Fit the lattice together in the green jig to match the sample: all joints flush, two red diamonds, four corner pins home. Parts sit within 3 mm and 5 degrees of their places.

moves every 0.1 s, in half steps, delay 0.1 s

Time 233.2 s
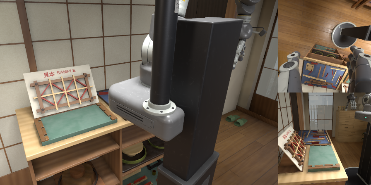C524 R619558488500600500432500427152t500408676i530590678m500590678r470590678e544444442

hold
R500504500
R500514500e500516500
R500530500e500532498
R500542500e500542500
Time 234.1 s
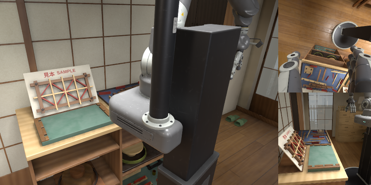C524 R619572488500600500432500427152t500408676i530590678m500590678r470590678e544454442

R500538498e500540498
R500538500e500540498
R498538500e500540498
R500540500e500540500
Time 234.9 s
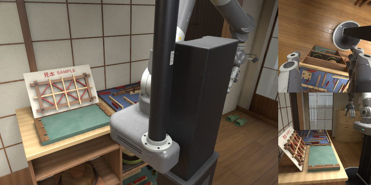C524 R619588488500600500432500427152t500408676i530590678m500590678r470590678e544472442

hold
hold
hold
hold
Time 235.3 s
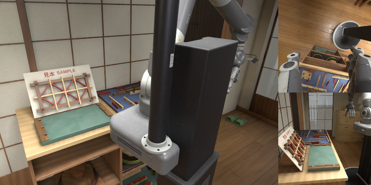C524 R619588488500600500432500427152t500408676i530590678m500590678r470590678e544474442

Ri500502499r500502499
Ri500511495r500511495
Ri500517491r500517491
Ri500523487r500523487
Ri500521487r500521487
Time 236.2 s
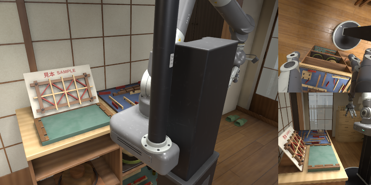C524 R619588488500600500432500427152t500407676i530624658m500590678r470624658e544474442

R496500507500492500500t500508500m500492500
R488500517500482500500t500512500m500488500
R475500533498466500500t500511500m500489500
R464500548498450500500t500509499m500490499
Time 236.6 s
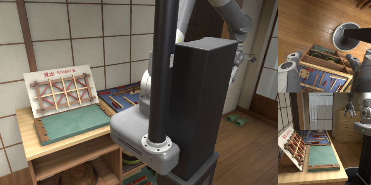C524 R617588490500600500439500421140t500417677i530625657m500580679r470625657e544474442

R453500563498436500500t500507499m500489499
R443500573498424500500t500507500m500489500
R439500580498418500500t500507500m500488500
R438500583498418500500t500507500m500488500
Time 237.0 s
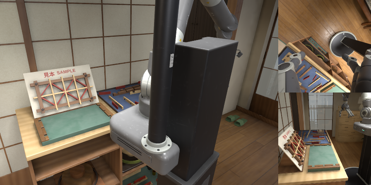C524 R606588505500600498488498401118t500425676i530625657m500567678r470625657e542474445

R439500582498420500500t500508500m500488500
R439500582498418500500t500508499m500488500e503510528
R438500583498418500500t500509500m500488498e505512528
R438500583498420499500t500509500m500488493
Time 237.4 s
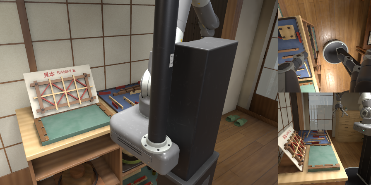C524 R594588521502600496543496410098t500433676i530625657m500554678r470625657e542476451

R438500583500418498500t500510500m500488487
R437502581500418500500t500510500m500488485
R439500580500418498500t500510500m500489490
R439500582501418498500t500509498m500490495
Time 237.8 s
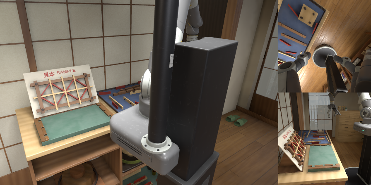C524 R579588542505600497592494460067t500445676i530625657m500535663r470625657e541480459

R438504583501418498500t500511490m500491498
R439510580501420498500t500512486m500487499e507524539
R439530580502420500500t500512485m500489500
R439552582502418500500t500511490m500495500
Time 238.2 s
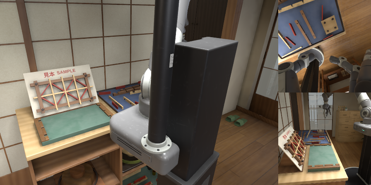C524 R565590561508600501597492522039t500460666i530625657m500522660r470625657e541484468

R439570582503418497500t500508495m500497500
R439578580503418497500t500506499
R441580580504418499500t500505500m500498500
R439582582504418501500t500506501e517572564
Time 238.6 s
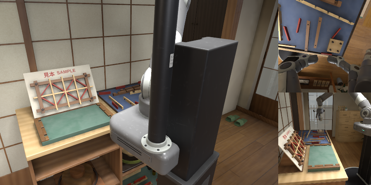C524 R552605579507600506564491576024t500470658i530625657m500517660r470625657e543495482

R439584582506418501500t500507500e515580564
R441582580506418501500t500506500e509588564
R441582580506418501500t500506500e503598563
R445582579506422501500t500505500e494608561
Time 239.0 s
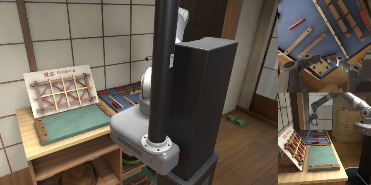C524 R538623597501599511506489599017t500476658i530625657m500516660r470625657e545514497

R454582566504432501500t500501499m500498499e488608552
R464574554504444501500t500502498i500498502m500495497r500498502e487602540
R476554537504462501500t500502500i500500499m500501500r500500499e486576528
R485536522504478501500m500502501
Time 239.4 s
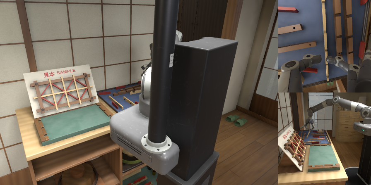C524 R529640611494599511458488590011t500480657i530624658m500514659r470624658e543538509

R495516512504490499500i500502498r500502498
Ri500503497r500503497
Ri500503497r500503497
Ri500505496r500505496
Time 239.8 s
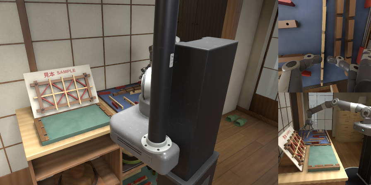C524 R527643613494599512452486587012t500481658i530621660m500516660r470621660e541545511

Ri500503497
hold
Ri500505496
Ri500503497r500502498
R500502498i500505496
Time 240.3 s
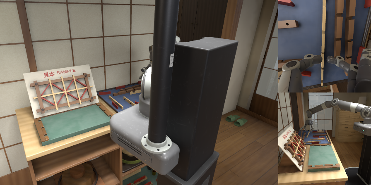C524 R527643613494599512452486587012t500481658i530620661m500516660r470624658e541544511

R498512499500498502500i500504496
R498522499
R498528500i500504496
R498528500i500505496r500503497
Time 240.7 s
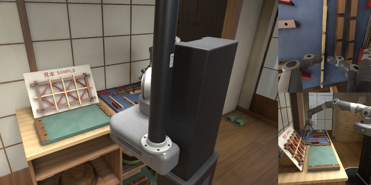C524 R527645613493599512452486586012t500481658i530622660m500516660r470623659e541546511

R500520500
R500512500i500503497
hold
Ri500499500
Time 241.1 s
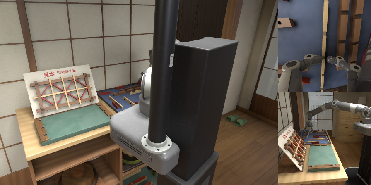C524 R527650613493599512452486586012t500481658i530625656m500516660r470622659e541549512

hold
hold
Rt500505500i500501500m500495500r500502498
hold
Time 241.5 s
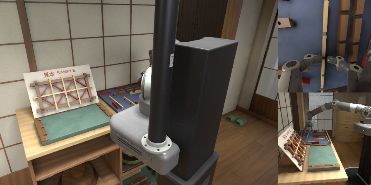C524 R527650613493599512452486586012t500481658i530624657m500516660r470622659e541549512

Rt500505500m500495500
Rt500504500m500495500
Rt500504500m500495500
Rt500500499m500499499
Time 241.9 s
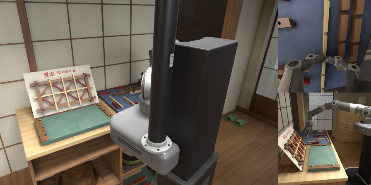C524 R527650613493599512452486586001t500486658i530625657m500511660r470621660e541549512

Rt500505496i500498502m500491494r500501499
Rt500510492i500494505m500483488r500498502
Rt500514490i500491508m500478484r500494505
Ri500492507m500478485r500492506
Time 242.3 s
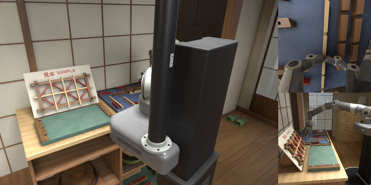C524 R527650613493599512452486586001t500486658i530623659m500510660r470620661e541549512

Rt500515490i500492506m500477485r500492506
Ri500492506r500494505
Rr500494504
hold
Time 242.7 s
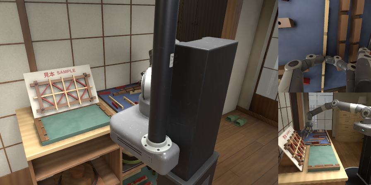C524 R527650613493599512452486586000t500486659i530610669m500510660r470612668e541549512

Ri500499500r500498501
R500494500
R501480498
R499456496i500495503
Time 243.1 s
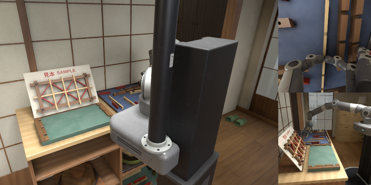C524 R527650613493599513452485586000t500486659i530607670m500510660r470604673e541548512

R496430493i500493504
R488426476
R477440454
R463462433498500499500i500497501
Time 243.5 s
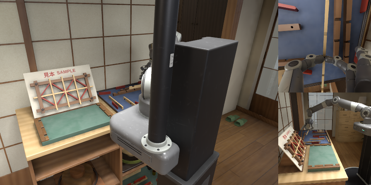C524 R525637610493599513452485586000t500486659i530602673m500510660r470603673e542537509

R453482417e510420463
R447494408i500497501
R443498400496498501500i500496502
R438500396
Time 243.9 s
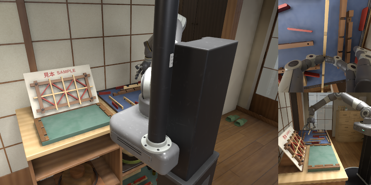C524 R516632593494599513452486586000t500486659i530598675m500510660r470603673e544518500

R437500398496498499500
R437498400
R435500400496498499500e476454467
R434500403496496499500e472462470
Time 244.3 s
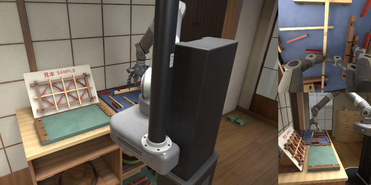C524 R502632571494599511450487586000t500486659i530595676m500510660r470603673e538504491

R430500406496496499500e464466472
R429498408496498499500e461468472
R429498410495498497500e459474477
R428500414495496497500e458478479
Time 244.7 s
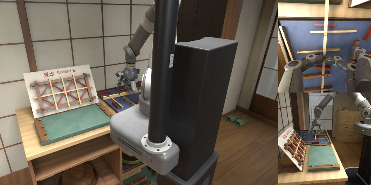C524 R486632549495599509448490585000t500486659i530595676m500510660r470603673e531495484

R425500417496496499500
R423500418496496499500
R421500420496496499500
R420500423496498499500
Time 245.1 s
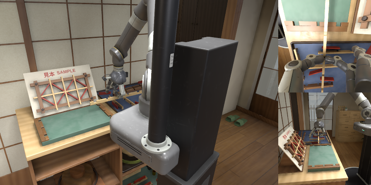C524 R470632531496600506446493584000t500486659i530595676m500510660r470603673e520491479

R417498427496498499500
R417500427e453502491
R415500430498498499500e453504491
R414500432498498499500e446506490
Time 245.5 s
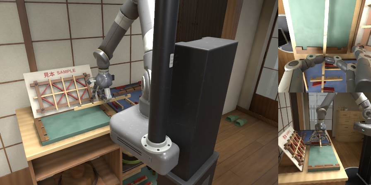C524 R451632514497600504445495583000t500486659i530595676m500510660r470603673e509489476

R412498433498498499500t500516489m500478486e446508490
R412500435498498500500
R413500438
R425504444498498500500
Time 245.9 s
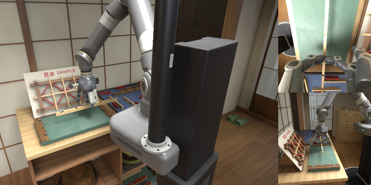C524 R432632499498600503444497583000t500486659i530595676m500510660r470603673e497491474

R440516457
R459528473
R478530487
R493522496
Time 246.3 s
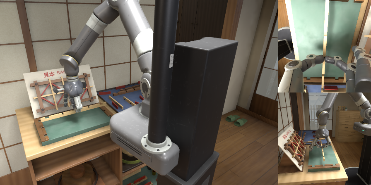C524 R418635490499600502443498582000t500486659i530595676m500510660r470603673e486495473

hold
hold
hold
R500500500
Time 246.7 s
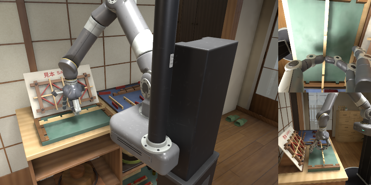C524 R417638489498600502443498582000t500486659i530595676m500510660r470603673e484497473

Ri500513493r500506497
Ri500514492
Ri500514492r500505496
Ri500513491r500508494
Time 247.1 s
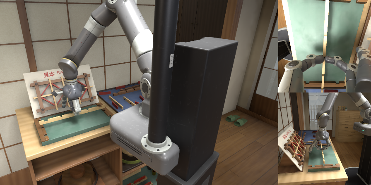C524 R417638489498600502443497582000t500486659i530606670m500510660r470607671e484497473

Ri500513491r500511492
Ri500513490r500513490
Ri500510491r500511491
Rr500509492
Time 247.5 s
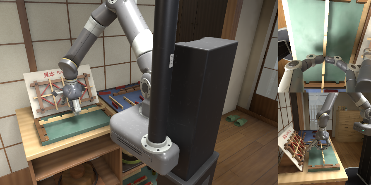C524 R417638489498600502443497582000t500486659i530622659m500510660r470619662e484497473

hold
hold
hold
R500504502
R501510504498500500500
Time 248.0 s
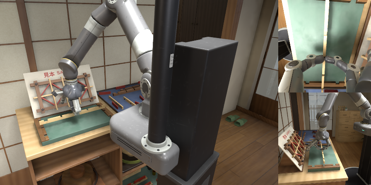C524 R417638489498600502443497582000t500486659i530626655m500510660r470626655e484497473

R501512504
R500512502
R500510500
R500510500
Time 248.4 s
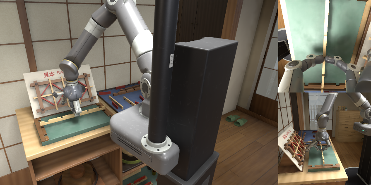C524 R417641490498600501443498582000t500486659i530626655m500510660r470626655e484498475

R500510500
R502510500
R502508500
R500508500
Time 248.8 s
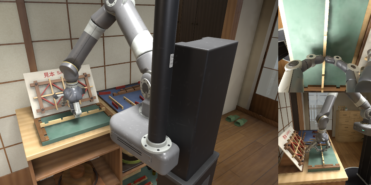C524 R417643490498600501443498582000t500486659i530626655m500510660r470626655e483500476

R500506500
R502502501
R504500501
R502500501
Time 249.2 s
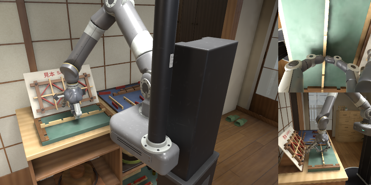C524 R418644490498600501443498582000t500486659i530626655m500510660r470626655e482500476

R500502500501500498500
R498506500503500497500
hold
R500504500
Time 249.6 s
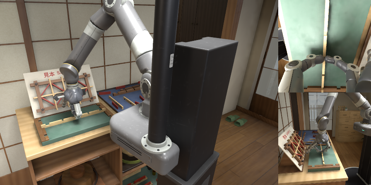C524 R418645490499600502443498582000t500486659i530626655m500510660r470626655e481500475

hold
hold
Rt500514490i500499501m500480487
Rt500507496i500500501m500490495
R500500500t500499500i500501500m500500501
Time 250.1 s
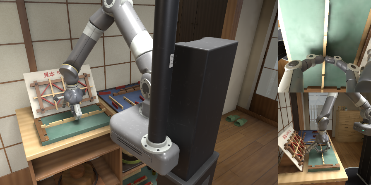C524 R418645490499600502443497582000t500486659i530626655m500510660r470626655e481501475

Rt500498500i500499500m500502500
Rt500497500i500501498m500503500
Rt500495500i500500499m500505500
Rt500495500i500501500m500506500r500499501
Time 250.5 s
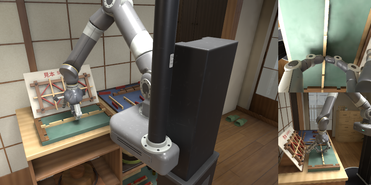C524 R418645490499600502443498582003t500485659i530625656m500511661r470626655e481501475

Rt500497499i500500501
Ri500498502
Rt500500499
hold
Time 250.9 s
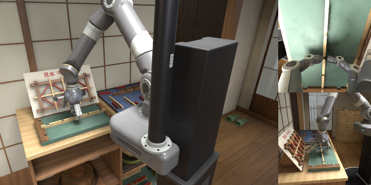C524 R418645490499600502443497582013t500481658i530625657m500517661r470625656e481501475

Rm500500499
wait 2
R500486500e511496504
R502470500
R506448499
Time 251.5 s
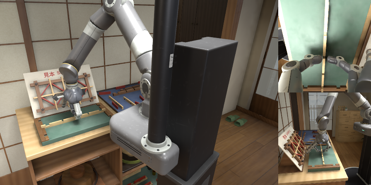C524 R418643490499600502443497582013t500481658i530624657m500517660r470625656e482500475

R509434494
R523432484
R541444472
R553466463
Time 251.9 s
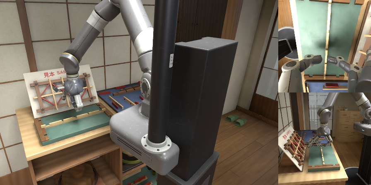C524 R422630487498600503443497582013t500481658i530625657m500517660r470625656e489492470

R556486460
R544498469
R529500483
R513500493
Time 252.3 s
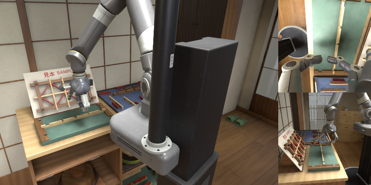C524 R432626480498600503443497582013t500481658i530625657m500517660r470625656e496484462

hold
hold
hold
B500500497
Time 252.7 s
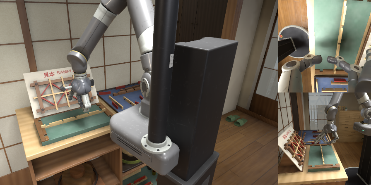C524 R433626479499600502443497582013t500481658i530625657m500517660r470625656e497483461

B500500491
B500500484
B500500478
B500500472
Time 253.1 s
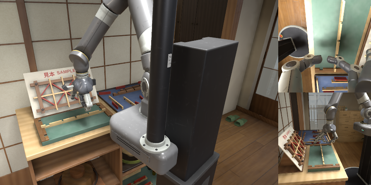C524 R435626483499600502446497584013t500481658i530625657m500517660r470625656e498483462

R502500501 B500500467
B500500461
B500500455
B500500450
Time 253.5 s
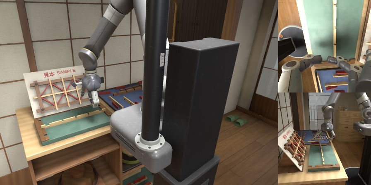C524 R444626493499600502455497589013t500481658i530625657m500517660r470625656e504483466

B500500446
B500500440
B500500436
B500500432
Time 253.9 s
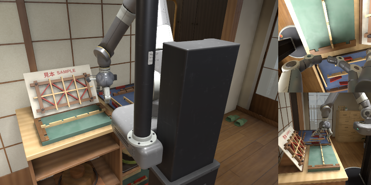C524 R458626506500600503469498595013t500481658i530625657m500517660r470625656e515483470

B500500429
B500500426
B500500424
R502500501 B500500421
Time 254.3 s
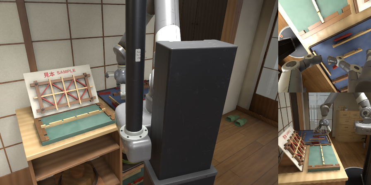C524 R485627522500600502493498600013t500481658i530625657m500517660r470625656e529483473

B500500419
B500500417
B500500417
B500500416
